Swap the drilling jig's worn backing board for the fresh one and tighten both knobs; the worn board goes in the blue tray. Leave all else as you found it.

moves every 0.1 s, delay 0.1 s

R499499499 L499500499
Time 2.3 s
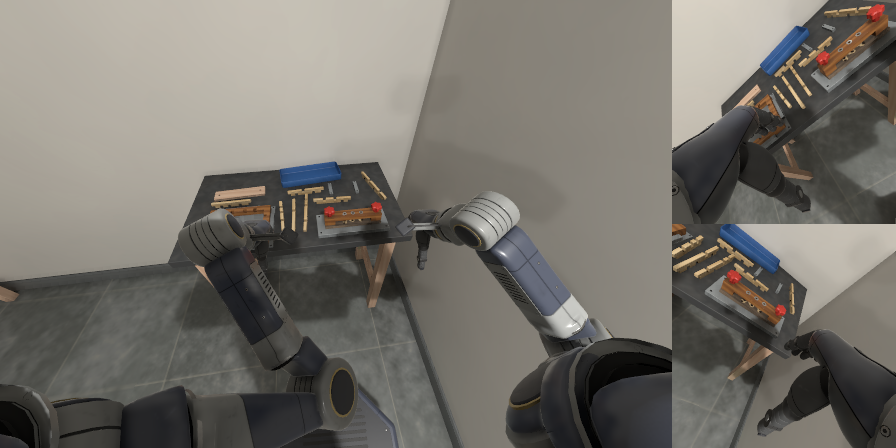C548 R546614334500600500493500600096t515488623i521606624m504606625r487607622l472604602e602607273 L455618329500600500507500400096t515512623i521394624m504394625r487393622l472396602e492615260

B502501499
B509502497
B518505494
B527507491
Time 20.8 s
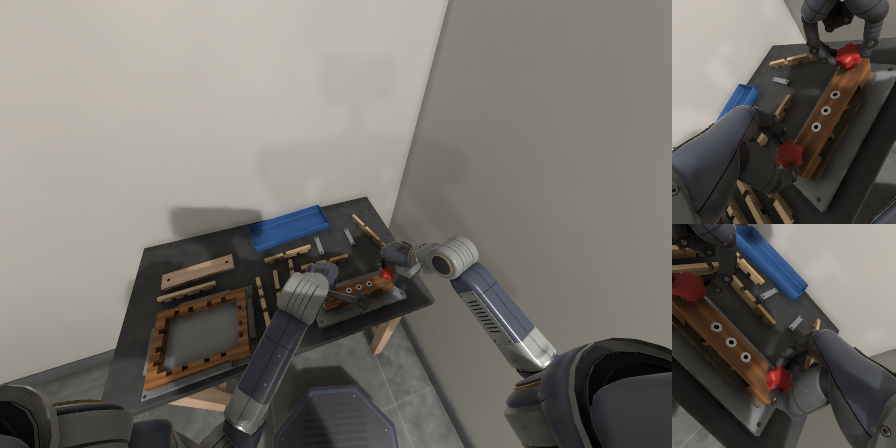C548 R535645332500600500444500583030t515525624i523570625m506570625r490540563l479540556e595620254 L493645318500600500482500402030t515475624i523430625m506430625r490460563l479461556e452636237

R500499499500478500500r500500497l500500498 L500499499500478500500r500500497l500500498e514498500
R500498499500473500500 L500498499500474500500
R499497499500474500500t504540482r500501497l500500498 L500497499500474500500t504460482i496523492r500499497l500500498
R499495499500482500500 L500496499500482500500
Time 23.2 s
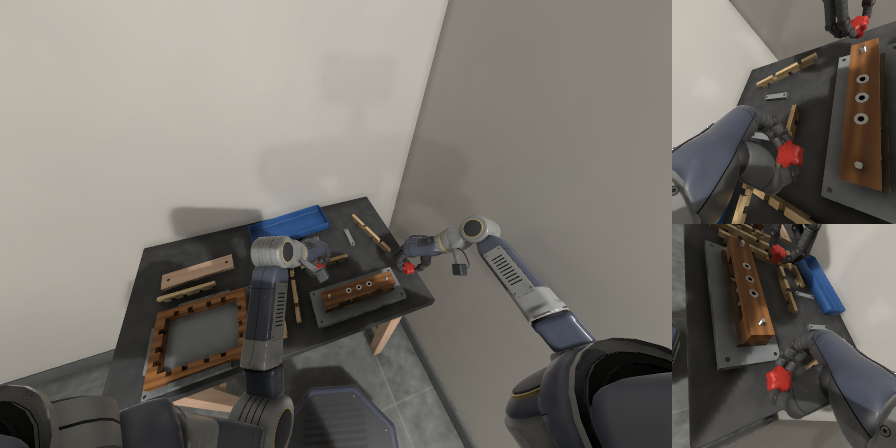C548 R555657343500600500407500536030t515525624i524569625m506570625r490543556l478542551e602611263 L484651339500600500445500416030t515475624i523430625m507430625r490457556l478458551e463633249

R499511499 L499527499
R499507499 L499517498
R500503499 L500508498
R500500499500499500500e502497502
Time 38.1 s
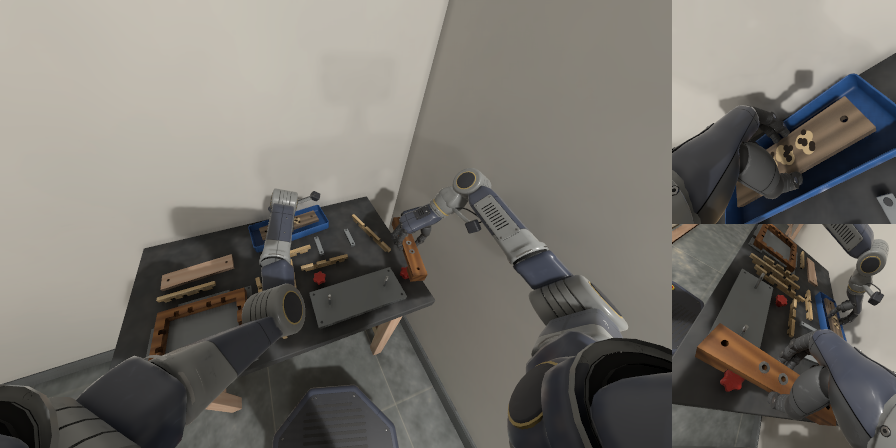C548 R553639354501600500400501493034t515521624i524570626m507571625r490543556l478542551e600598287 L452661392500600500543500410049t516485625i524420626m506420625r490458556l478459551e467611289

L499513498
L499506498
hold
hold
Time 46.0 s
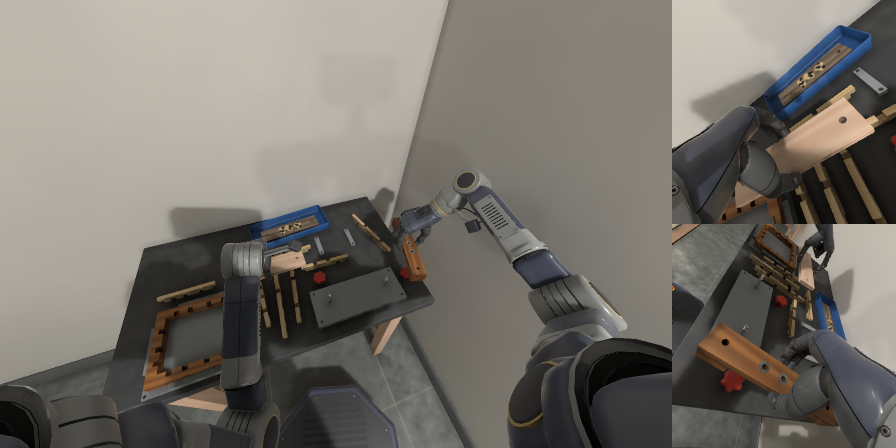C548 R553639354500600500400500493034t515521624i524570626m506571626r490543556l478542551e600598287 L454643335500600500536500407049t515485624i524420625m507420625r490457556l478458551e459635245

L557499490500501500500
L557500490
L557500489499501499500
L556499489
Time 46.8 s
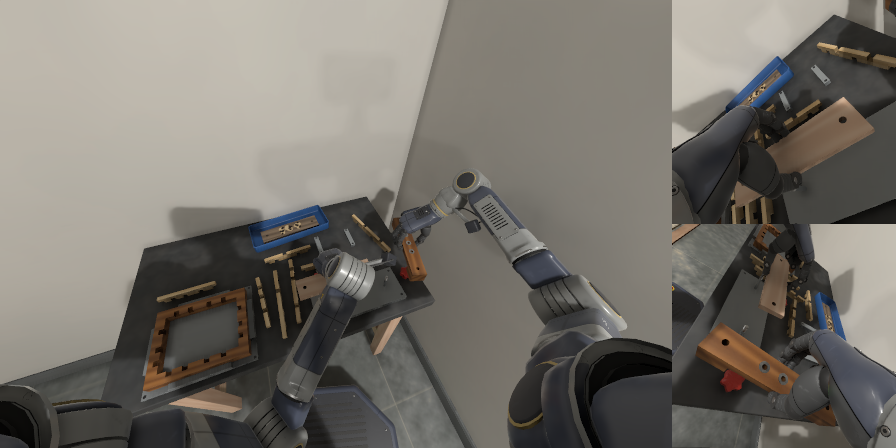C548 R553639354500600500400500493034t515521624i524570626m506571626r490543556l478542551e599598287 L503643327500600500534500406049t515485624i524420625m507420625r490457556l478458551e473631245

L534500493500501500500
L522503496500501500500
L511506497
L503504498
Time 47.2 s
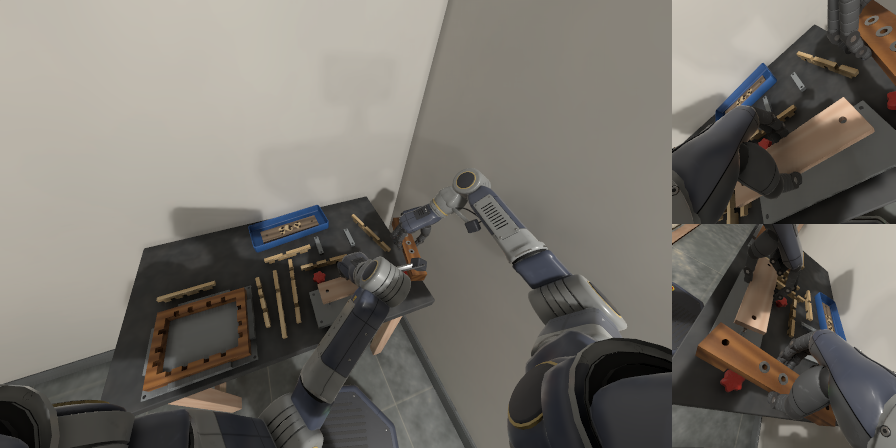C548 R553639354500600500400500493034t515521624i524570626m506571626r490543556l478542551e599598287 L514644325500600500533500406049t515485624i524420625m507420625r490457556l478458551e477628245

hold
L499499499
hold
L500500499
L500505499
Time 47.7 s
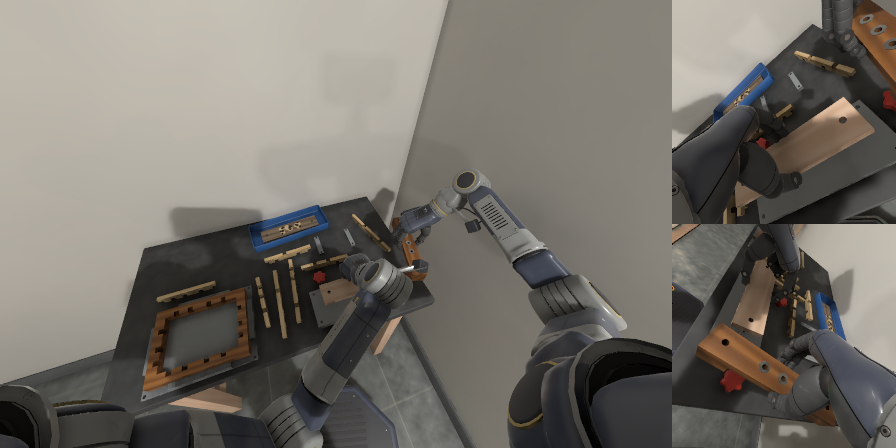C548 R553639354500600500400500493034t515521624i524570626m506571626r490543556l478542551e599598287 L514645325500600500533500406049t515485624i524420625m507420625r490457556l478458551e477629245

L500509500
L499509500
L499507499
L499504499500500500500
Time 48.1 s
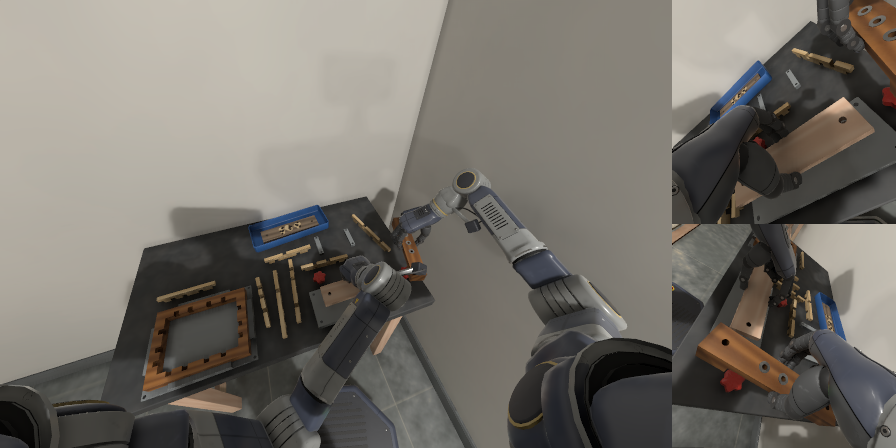C548 R553639354500600500400500493034t515521624i524570626m506571626r490543556l478542551e599598287 L514649325500600500533500406049t515485624i524420625m507420625r490457556l478458551e476629245

hold
hold
hold
L499509499
L499519499
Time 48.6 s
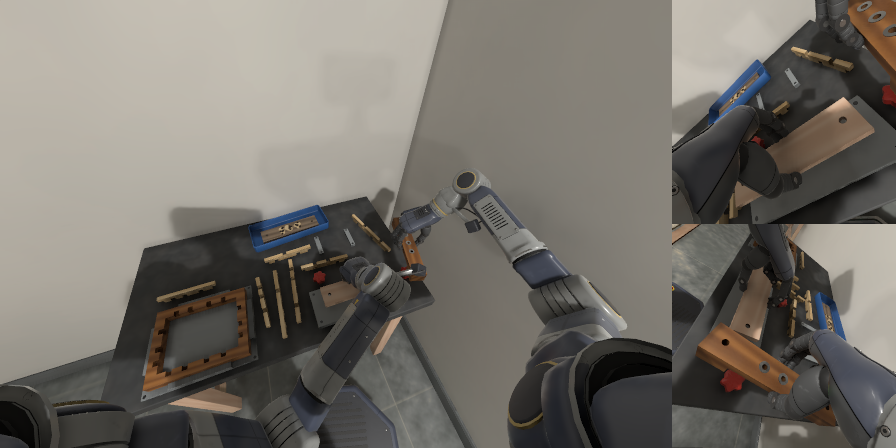C548 R553639354500600500400500493034t515521624i524570626m506571626r490543556l478542551e599598287 L514649325500600500533500406049t515485624i524420625m507420625r490457556l478458551e475630245

L499523499
L499521499
L499517498
L500511499
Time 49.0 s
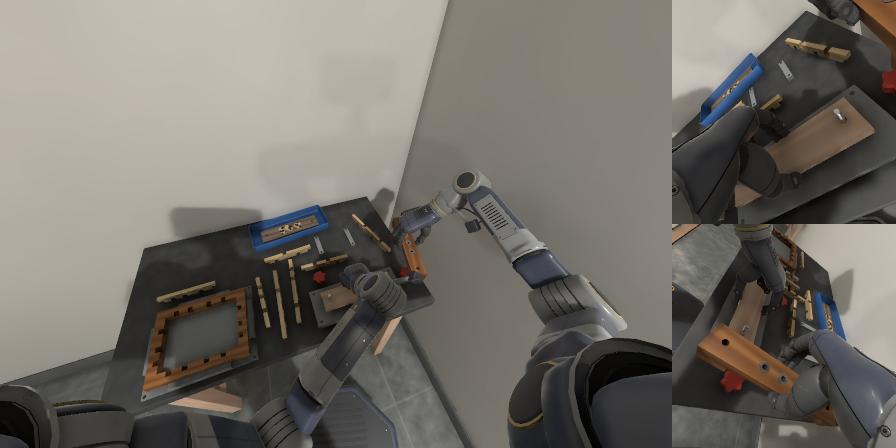C548 R553639354500600500400500493034t515521624i524570626m506571626r490543556l478542551e599598287 L514659325500600500533500405049t515485624i524420625m507420625r490457556l478458551e472631244

L500505499
Rt503529491i497484495 L499501499
hold
hold
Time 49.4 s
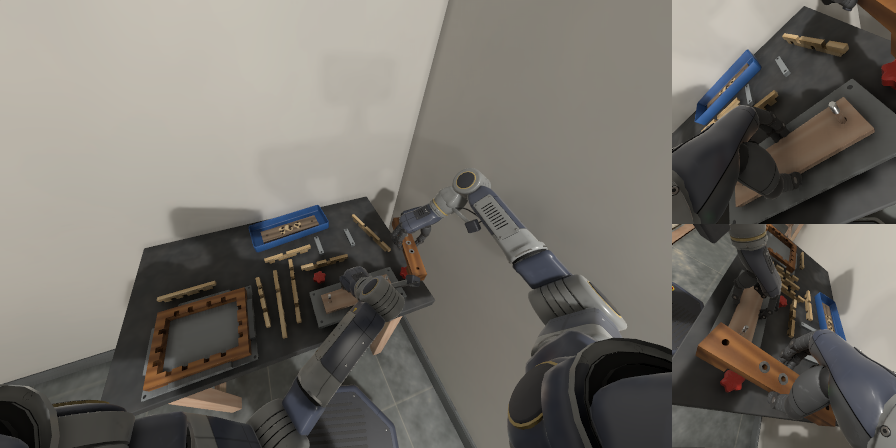C548 R553639354500600500400500493034t515521624i524570626m506571626r490543556l478542551e599598287 L514661325500600500533500406049t515485624i524420625m507420625r490457556l478458551e471631244

L499501499t501477495i499512498m500512497
L499502499t500499500i500500501m500501500
Lt500501500i500498500m500499500
Lt500502500i500497500m500497500
Lt500502500i500496500m500496500
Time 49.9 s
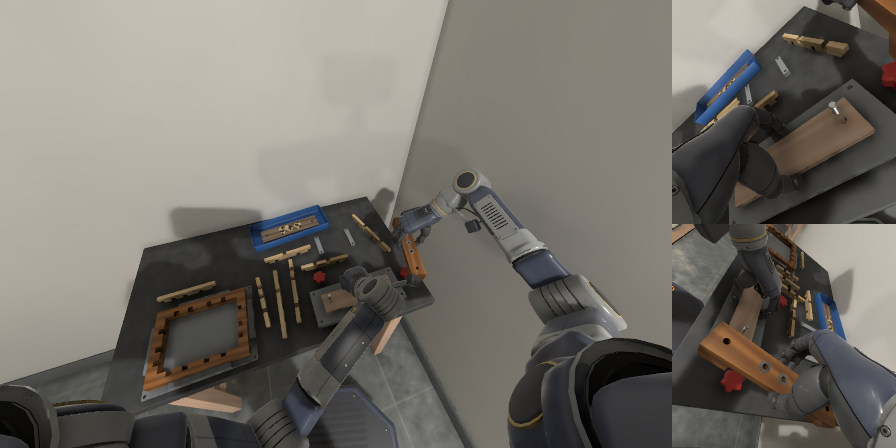C548 R553639354500600500400500493034t515521624i523571625m506570626r490543556l478542551e599598287 L514661325500600500533500406054t515488624i524419626m507419625r490457556l478458551e471631244

L499499499t500509499i500492500m500492500r500501502l500501501
L499489499t501510500i500489500m500489500r501504503l500501503
R498499498500501500500 L499475499t500506500i500490499m500493500r500501505
R493498494500506500500e504502493 L499462499t500500501i500499499m499500500r500501503l501502506
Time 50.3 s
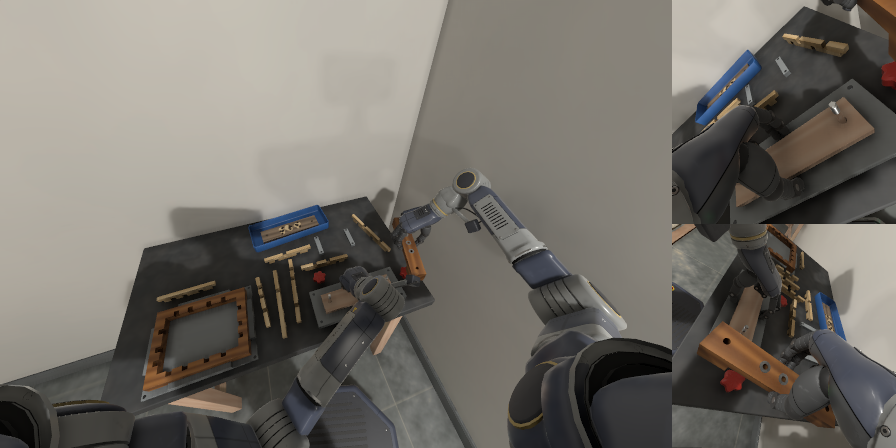C548 R553639354500600500400500493034t515521624i523571625m506570626r490543556l478542551e599598287 L514658325500600500533500405072t515496624i524409626m507409625r490459558l478459553e473631244

R486499489500512500500 L497457498t500498500i500504500m500504500r500499505l500500503
R479499483500519499500 L491466498500503500500t500498500i500505500m500504500r500501505l500500503
R473499479500525500500 L482479498500508500500r500501505l500500502e497502498
R470499478500528500500 L465492497500515500500r500500502l501501503
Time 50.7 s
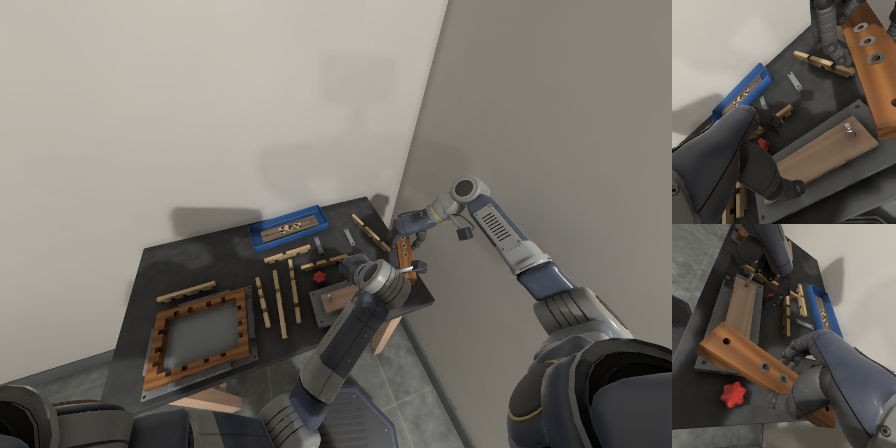C548 R546639349501600500401501515034t515521624i523571625m506570626r490543556l478542551e601604278 L512643325500600500529500404067t515494624i524412625m506412625r490460564l478460557e475630245

R470499478500528500500 L451498496500521500500r500500501
R470499477500527500500 L442500495500523500500
R470499477500528500500 L440500495500525500500
R470499478500528500500 L442501495500525500500
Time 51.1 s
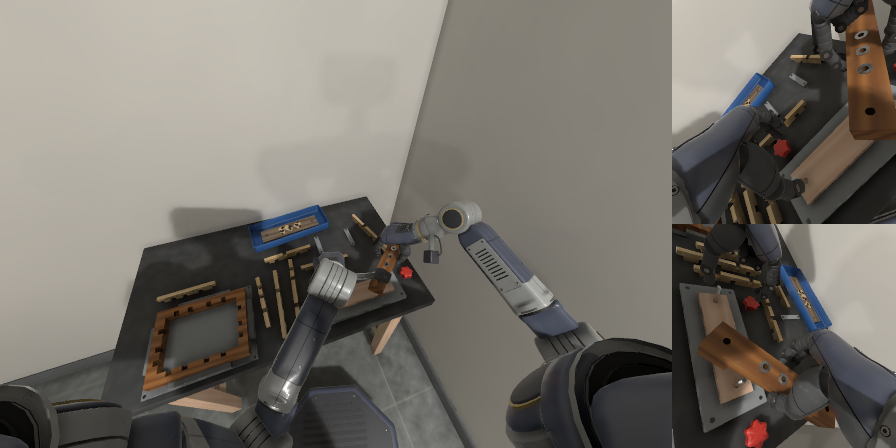C548 R534639340501600500416501554034t516521624i523571625m506570626r490543556l478542551e599613268 L491642323500600500498500400067t515494624i524413625m506412625r490460566l479461560e457636241

R471499478500528500500 L446501495500524500500
R472499478500527500500 L453500496500521500500
R473499479500526500500t502529491i499485496m500487495e476517499 L462500497501517500500
R477500483500522500500e477514503 L473500497500512500500
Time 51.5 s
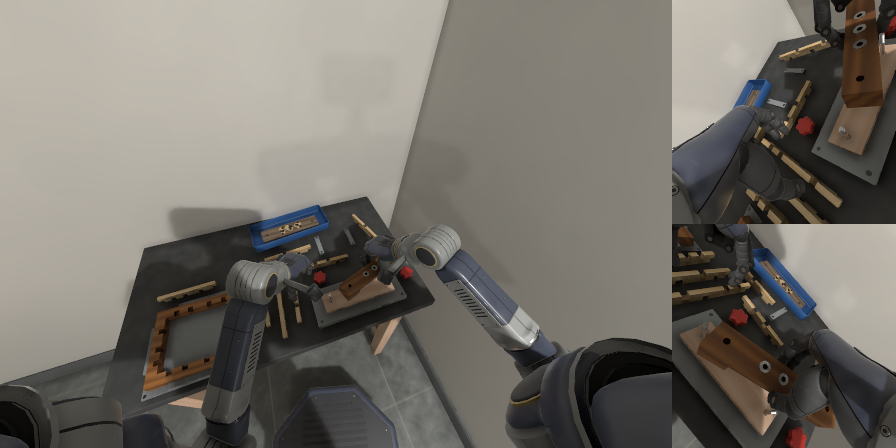C548 R521639330500600500445500583034t516521624i523571625m506570626r490543556l478542551e590621265 L469642322500600500466500406067t515494624i524413625m506412625r490460566l479461560e449636237

R482500486500518500500e479512504 L482500497500508500500
R489502490500512500500e485508502 L492500499
R494504494501507500500e492504499 L498500499
Re497502499
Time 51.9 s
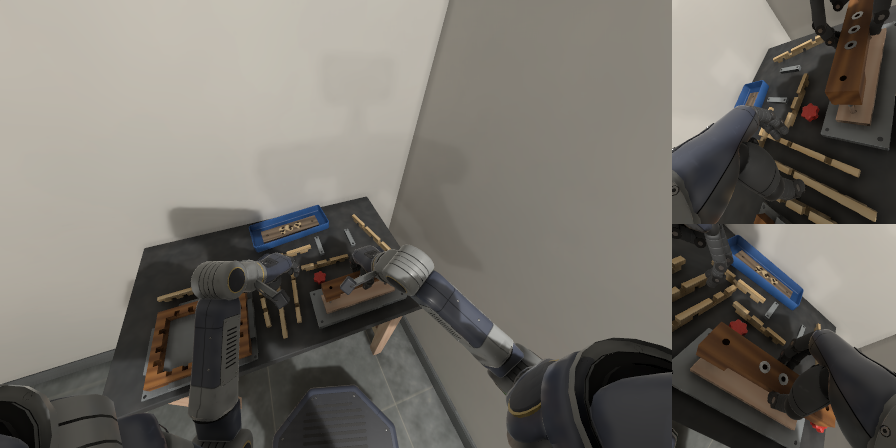C548 R515640325500600500466500594034t515521624i524570625m506570626r490543556l478542551e584625265 L463643322500600501456501410067t515494624i524413625m506412625r490460566l479461560e449637237

hold
hold
hold
R499500499
hold
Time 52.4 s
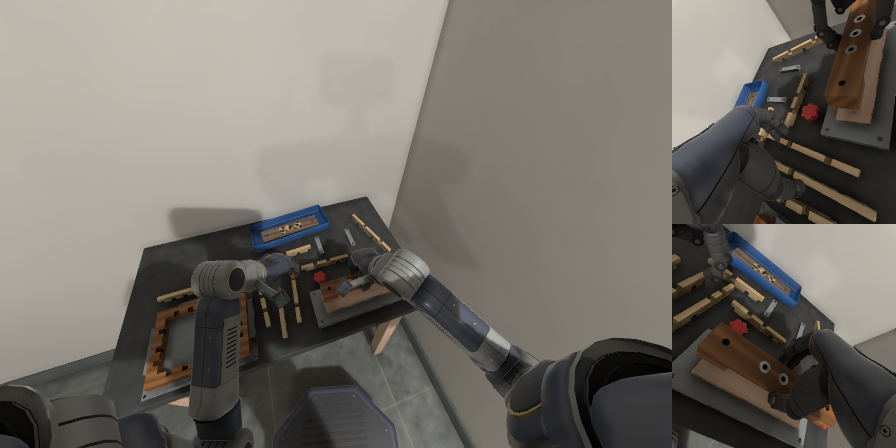C548 R514641325500600500467500594034t515521624i524570625m506570626r490543556l478542551e583626265 L463642322500600500457500410067t515494624i524413625m506412625r490460566l479461560e449637237

hold
R500499499 L500500499
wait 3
R500504500500500499500
R501508501499500498500
R501509500
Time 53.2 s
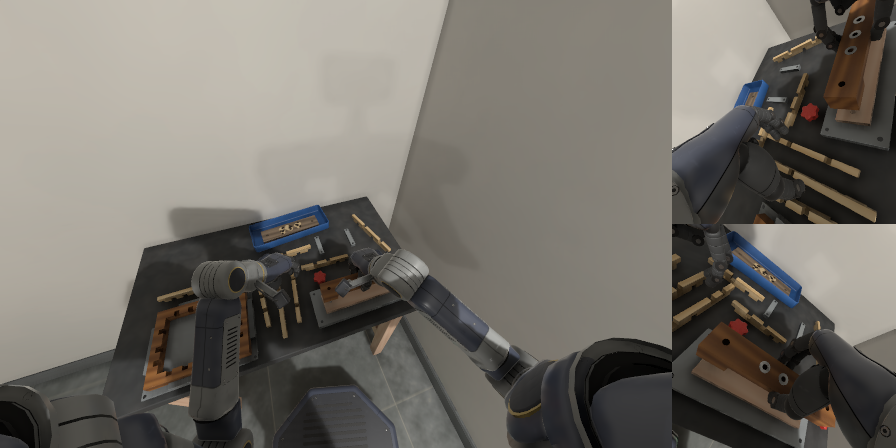C548 R514642325501600500467500594034t515521624i524570625m506570626r490543556l478542551e583626265 L463643322500600500457500410067t515494624i524413625m506412625r490460566l479461560e449637237

R500507499
hold
hold
hold
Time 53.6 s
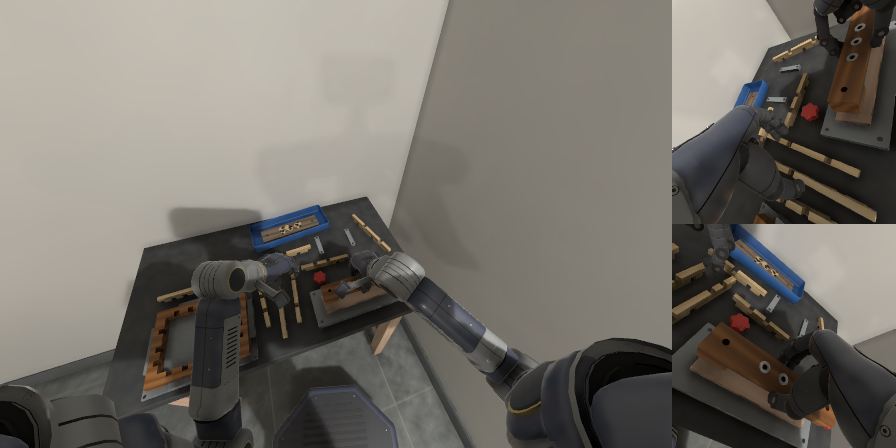C548 R514645326502600499467501594034t515521624i524570625m506570626r490543556l478542551e583626263 L463643322500600500457500410067t515494624i524413625m506412625r490460566l479461560e449637237

R499507499
R500515499
R501516499
R500515499
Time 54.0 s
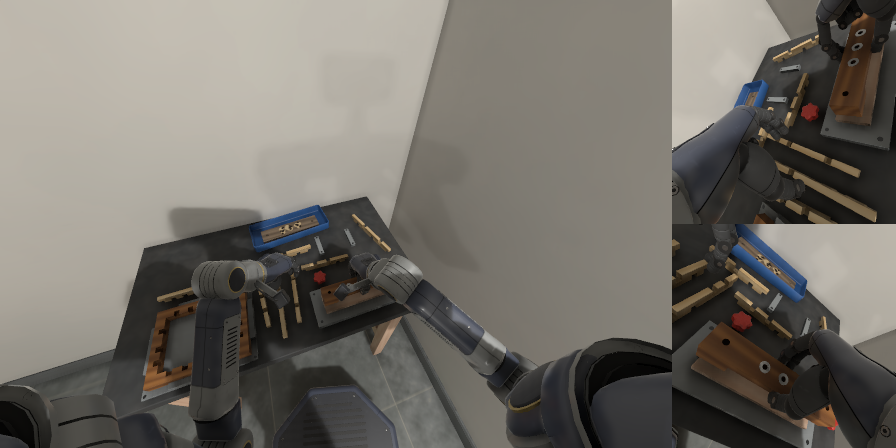C548 R514649326502600499467501594034t515521624i524570625m506570626r490543556l478542551e583627260 L463643322500600500457500410067t515494624i524413625m506412625r490460566l479461560e449637237

R499512499
R500508499
hold
hold
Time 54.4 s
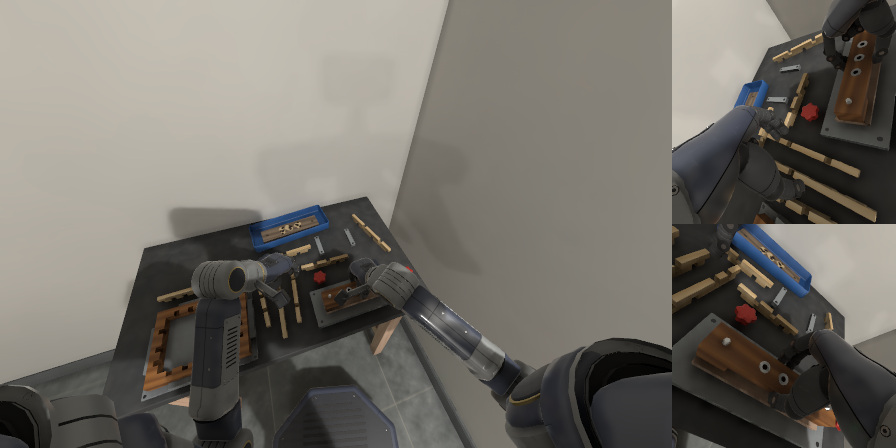C548 R514654326502600499467501594034t515521624i524570625m506570626r490543556l478542551e584627258 L463643322500600500457500410067t515494624i524413625m506412625r490460566l479461560e449637237

R500499499
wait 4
R501499499
hold
hold
R500500499t500515497i499492499m500493498 Lt500495500i500506500m500505500
R500501499t500501500i500499500m500499500
Rt500499500i500501500m500501500 Lt500495500m500505500
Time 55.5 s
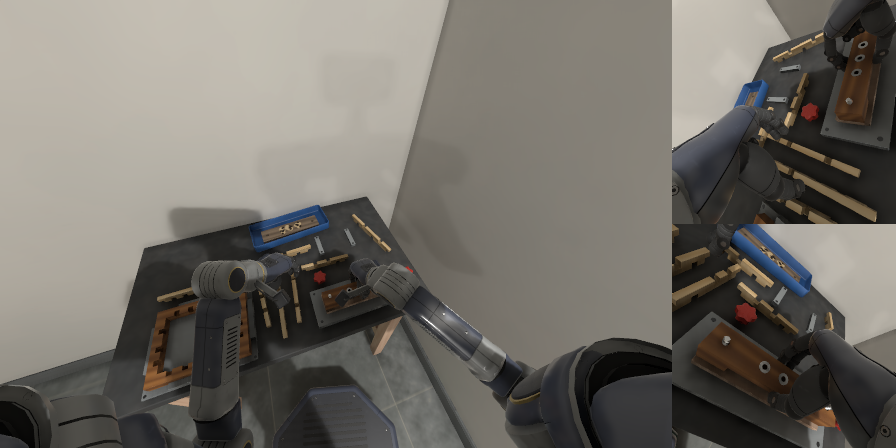C548 R515654326502600500467501594035t515521624i524571626m506571626r490543556l478542551e584627258 L463643322500600500457500410062t515492624i524416625m506415625r490460566l479461560e449637237

Rt500498500i500503500m500503500 Lt500496500i500502500
Rt500497500i500504500m500504500 Lt501485499i500508500m500507499r500500498l500500498
R500498499t500493500i500508500m500508500r500499502l500499501 Lt500495500i500503500m500503500r499500500l500500499
R500487499t500492500i500508500m500508500r500497503l501497503 Lt500502500i500499500m500499500r500500501l501500500
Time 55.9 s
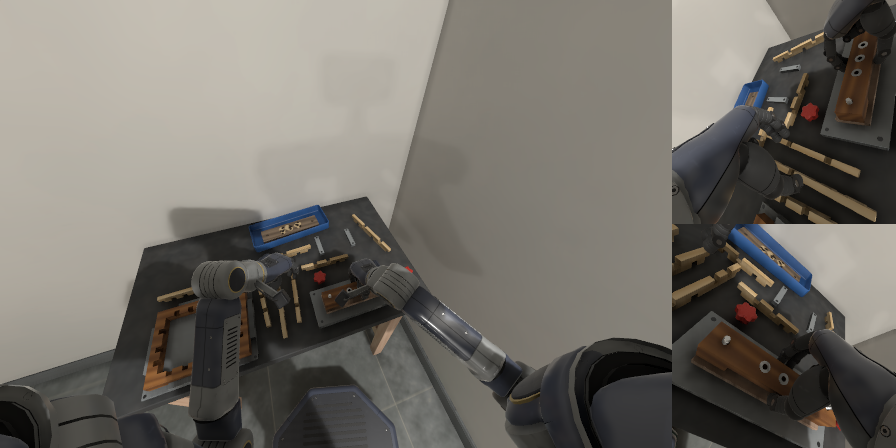C548 R515654326502600499467501594042t515518625i524575626m506575626r490543556l478542551e584627258 L463643322500600500457500410045t516482624i524422625m506421625r490460565l479461559e449637237

R500476500501498500500t500495500r500498506l501498505 Ll500500501
R502471501501492500500r500499504
R508473502500486500500t500501500l500500502
R521483508499481500500r500500502l500500502 Lt500501500
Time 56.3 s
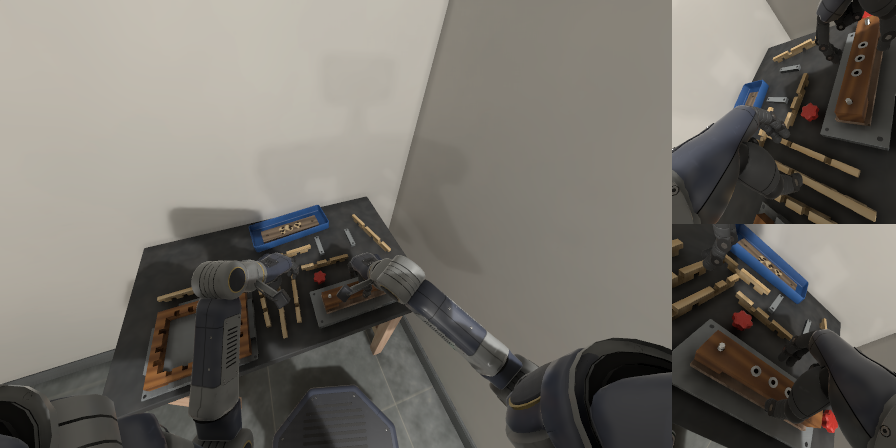C548 R516645326502600500459500591055t515511625i524582626m507582626r490541561l479539556e587624263 L463643322500600500457500410053t515487624i524419625m506419625r490460566l478461559e449637237

R534493514499479501500
R544499517500477501500r500500502
R548500519500475501500r500500502l500500502 L502500500
R549499520500474501500r500500502 L509502506500502500500
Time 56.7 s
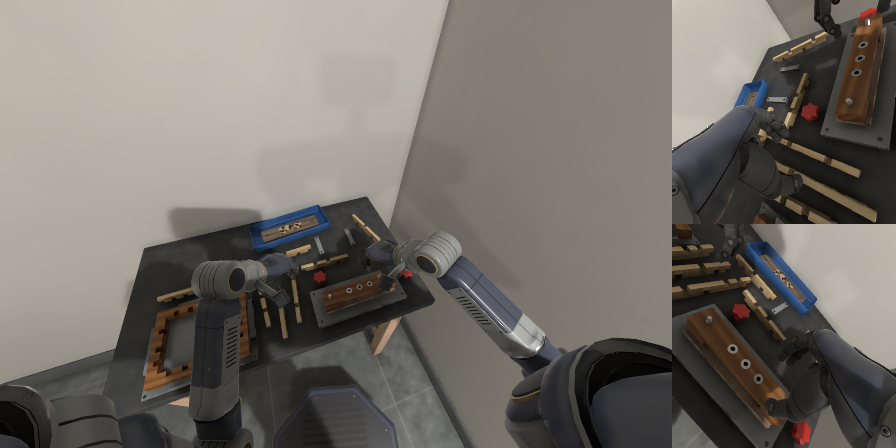C548 R531642333501600500432501573054t515512625i524582626m506582626r490541563l479539557e601614261 L463643322500600500457500410054t515488624i524419625m506419625r490460566l478461560e449637237

R547499520500474501500r500500502 L519505514500503500500
R540500517500477501500l501500501 L529508522500505500500
R531502513500481501500 L535510528500506500500
R522507508500487500500e504491509 L533509526500505500500e527493521
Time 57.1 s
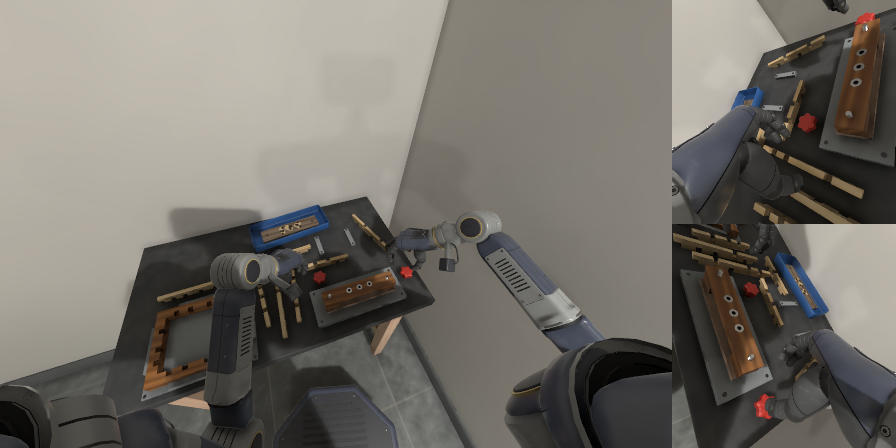C548 R550642341500600500411500545054t515512625i524582626m506582626r490540566l479539559e607606265 L472646329500600500451500413054t515488624i524419625m506419625r490460566l478461560e457635245

R513511505500493500500e501496505 L527506521500504500500
R506513501500497500500 L520504514501503500500
R501513499 L512503509501502500500
R500508499 L505502503
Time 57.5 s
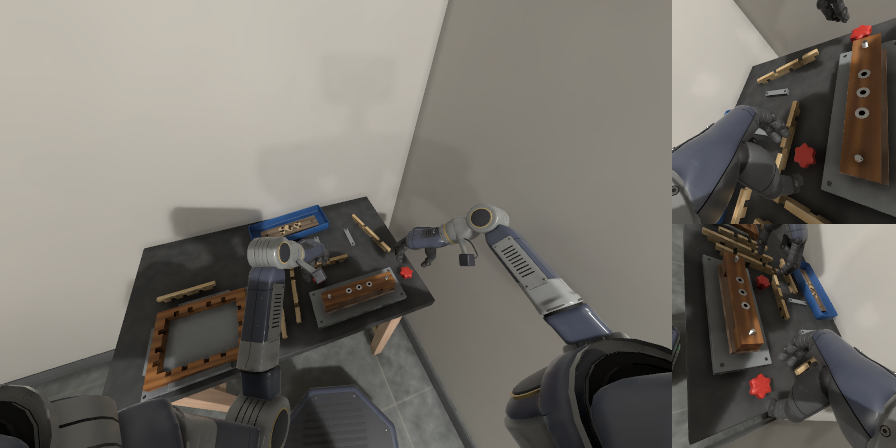C548 R555647343499600499407500536054t515512625i524582626m506582626r490541566l479539559e606606265 L483649338499600499446499416054t515488624i524419625m506419625r490460566l478461560e464633250

hold
hold
hold
hold
hold
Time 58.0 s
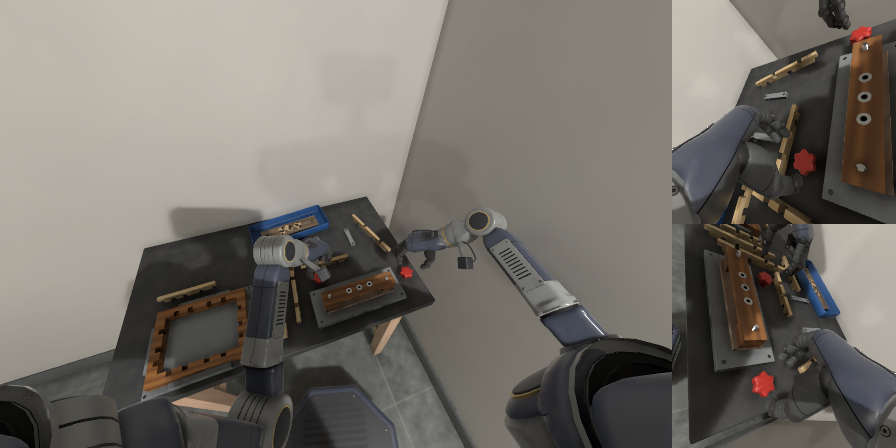C548 R556649343500600499407500536054t515512625i524582626m506582626r490541566l479539559e606606265 L484649339500600500446500416054t515488624i524419625m506419625r490460566l478461560e464633250

R498499499
hold
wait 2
R498509498501499499500t500503499i500499499m500498499 L499509499500501499500t500496500i500502500m500501500
R498519498501498499500t500512498i500494499m500493498r500500499l500500499 L499520499500502499500t501484498i500508500m500507499r500500498l501500498
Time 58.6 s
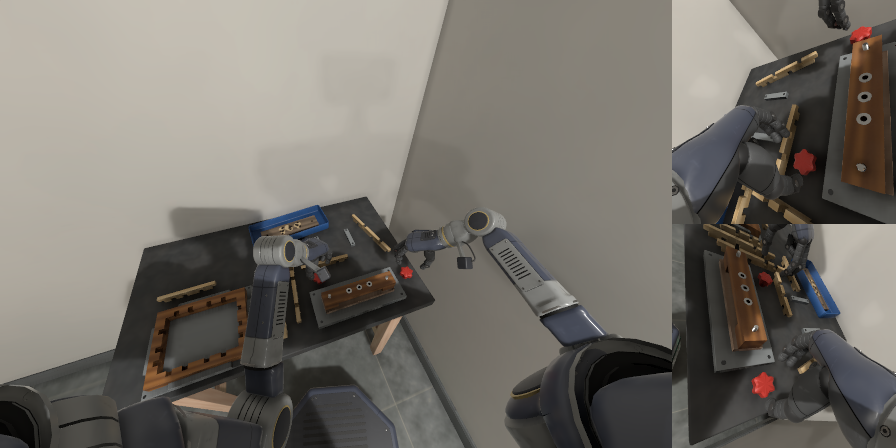C548 R555649343500600500407500536054t515513625i524582626m506582626r490541566l479539559e605607265 L484649339500600500446500416054t515488624i524419625m506419625r490460566l478461560e463633250

R498524499t500504500i500498500m500497500r500499500l499500500 L498524499t500494500i500503500m500503500r500500499l501500500
R498523499t501513499i499493500m500493499r500500498l500500499 L498523498t501483497i499509499m500509498r500500498l501500498
R499518499t500495501i500501501m500502501r500500501l500500501 L499518498t499507501i500497500m500499501r500500501l500500501
R500511499500500500500i500501500e499501500 L500512499m500498501
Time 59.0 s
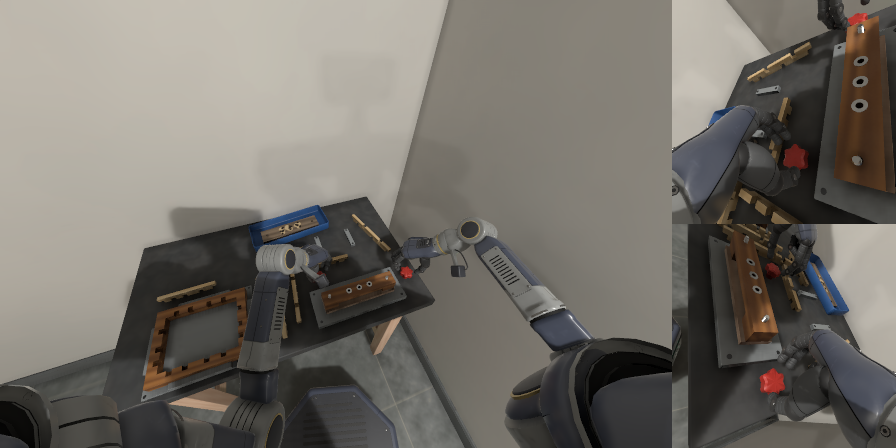C548 R555659343500600500406500534037t516523624i523576625m506575625r490540565l479539559e603611264 L484659338500600499445500417032t516473623i523427625m506426624r490460565l479461558e460635246

R499505499 Lt499512501
Rm500501500 L499503499t500506500
Lt500502500
L499499499
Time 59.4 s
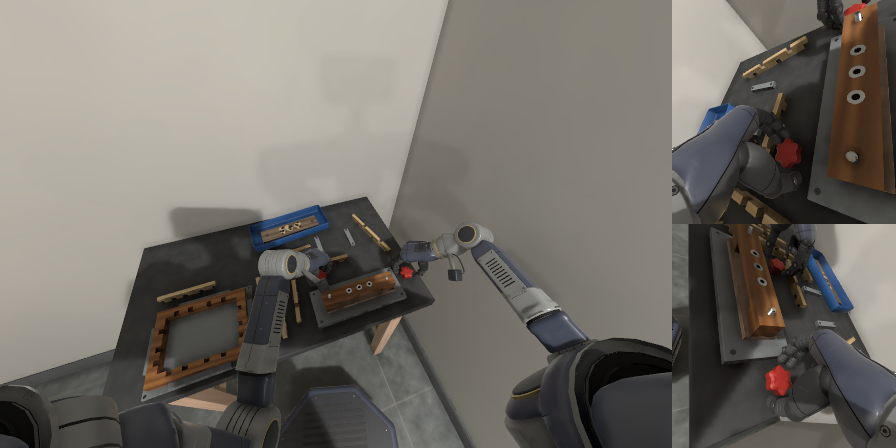C548 R555662343500600500406500534048t515516624i524578625m507578625r490540566l479539560e603610264 L484662338500600499445500417048t515485624i524422625m506422625r490460566l479461559e459635246

hold
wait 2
L499498500
hold
L499499499
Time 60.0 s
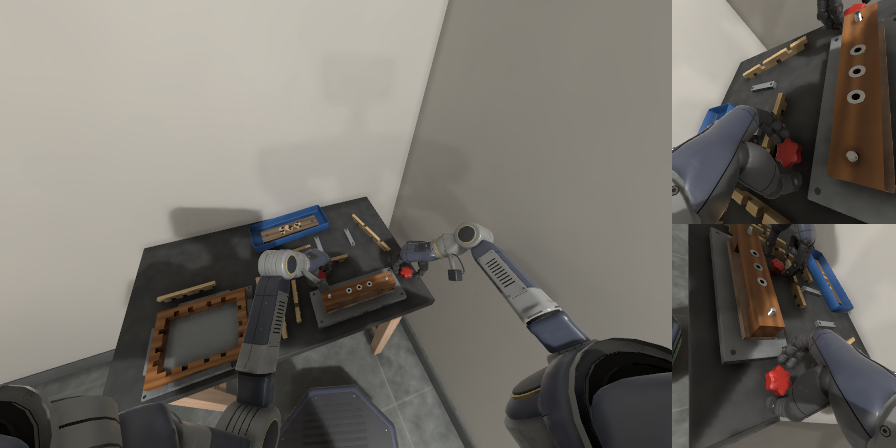C548 R555662343500600500406500534048t515515624i524578625m506578625r490540566l479539560e603610264 L484661339500600500445500417049t515485624i524422625m506422625r490460566l479461559e459635246

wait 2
R499500499t500506500i500495500m500495500 L500500500t500494500i500505500m500505500
R500501499 L501501501
Ri500495500m500495500 L501501500m500505500
Rt500504500i500495500m500495500 Lt500496500i500504500m500505500
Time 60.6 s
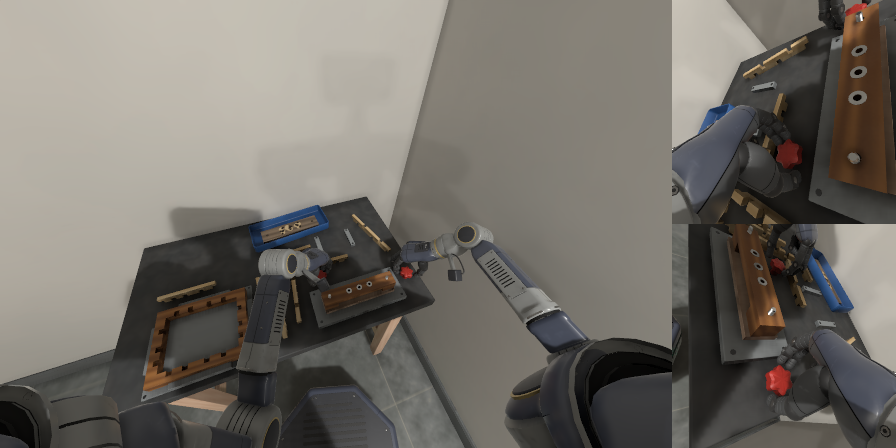C548 R555662343500600500406500534039t515520625i524574625m506574625r490540566l479539560e603610264 L485662339500600500445500417040t515481624i524426625m506426625r490460566l479461559e460635246

Rt500504500i500495500m500495500 Lt500496500i500504500m500505500
Rt500504500i500495500m500495500 Lt500496500i500504500m500505500
Rt500507499m500497499 Lt500501500i500504500m500501500
R499499499t502524493i499490497m499490496r500500498l500500498 Lt501491498m500504498
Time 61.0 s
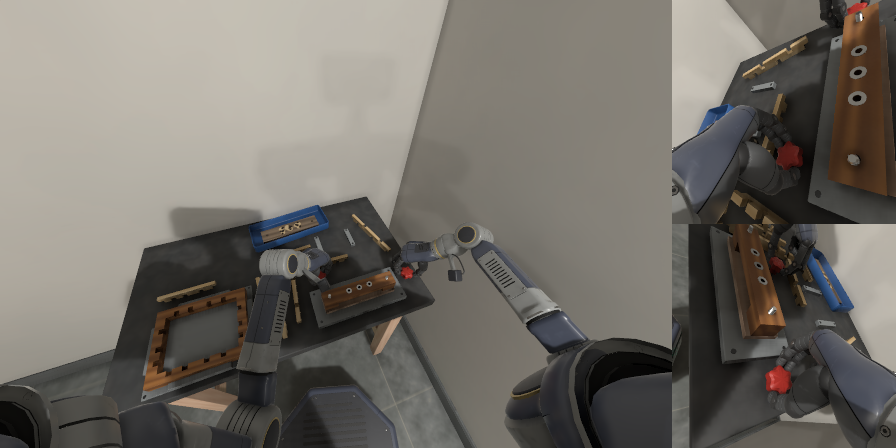C548 R555662343500600500406500534033t515521625i524570626m507570626r490540566l479539560e603610264 L485662339500600500445500417034t515479625i524429625m506430626r490460566l479461559e459635246

Rt504539485i498483495m499483493r500500497l501500497 Lt502474492i499510497m499512495r500500497l500499498
R499497499t505542481i498480493m499480491 L499497499t504459484i498517494m499518492l501500497
R499486499t505542482i497478493m499478491r500500497l501501497 L499486499500495500500t505458482i498520493m499520491r500500497l501500497
R499472499i497477493r500500497 L500472499501490500500i497521493m499521491r500500497l501499498
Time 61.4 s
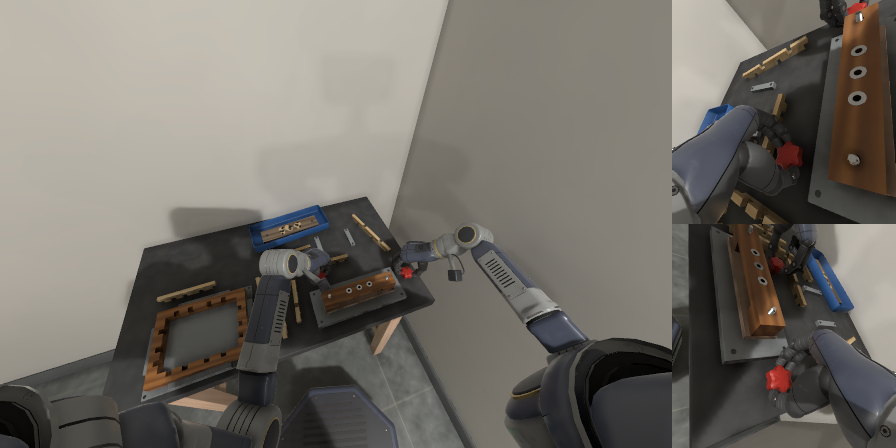C548 R555661343500600500406500534030t515525624i524570625m506570625r490540563l479539557e603610264 L484661339500600499446500416030t515476624i524430625m506431625r490460564l479461557e460634246

R496460497l500500498 L501459495501484500500r500500497l501500498
R490454494500501500500t504542481m500479491r500500497l500500498e511484506 L503454489500479500500r500500497l500500498
R478463487 L509464476499478500500r500500497l500500498
R467479481i498478492r500501497l500501498 L513479463499478500500
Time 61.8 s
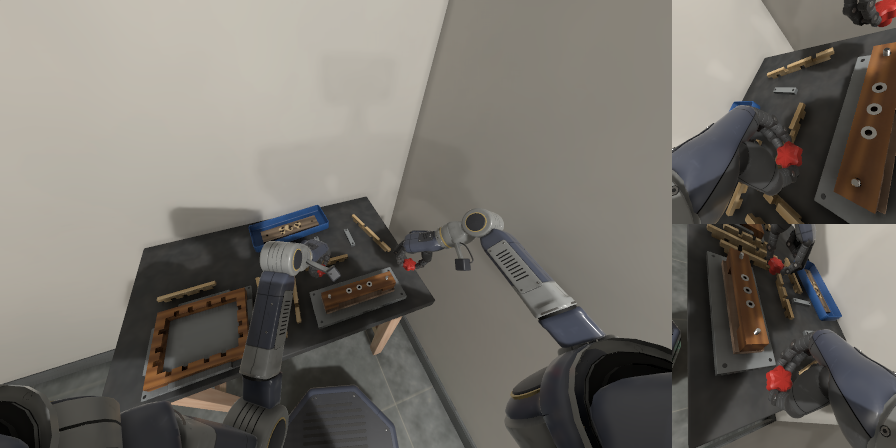C548 R552644341501600500406500535030t515524624i523569626m506569625r490540560l479540554e607605266 L486644336501600501469501405030t515476624i523430625m506431625r490460560l479460555e463634246

R463491479 L514491459500481500500r500499497l500499498
R466497481 L512498463500485500500
R476502487r499501498l500501498 L508503474499490500500
R486505492e498502500 L505505485499494500500t504459482r499499499l500499499
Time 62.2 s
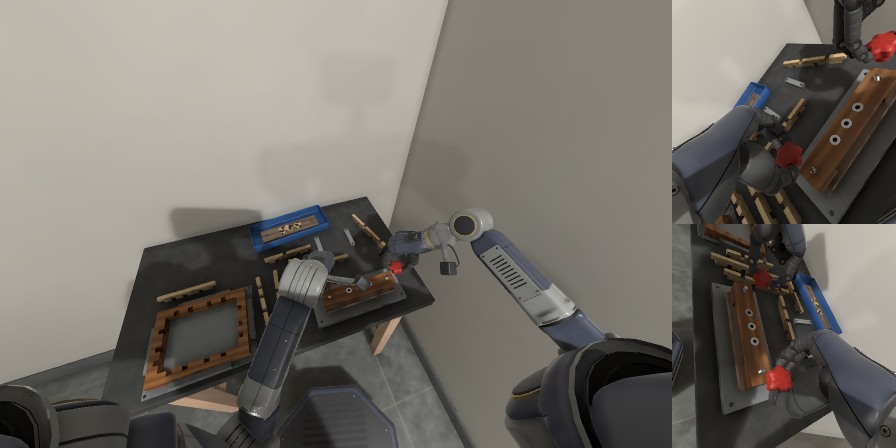C548 R538641334500600500406500535030t515524624i523569625m507569625r490541558l479541553e605607266 L492640320501600501494501400030t515476624i523430625m506431625r490459557l479459552e457636240

R494504496 L503504493
R498501499r500502499
Lr500498499
L499499499500500500500
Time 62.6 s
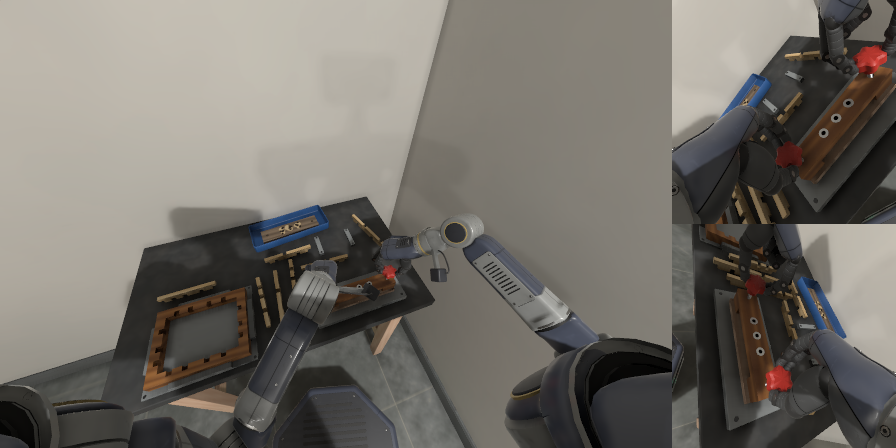C548 R535642333500600500406500535030t515524624i523569625m507569625r490543556l478541551e605607266 L493642318501600500498500400030t515476624i523430625m506431625r490458556l478458552e455636239

L499500499
R499503499 L500503499
R499506499 L500506499
R499506499500501500500 L500506499
R499504499 L499505499
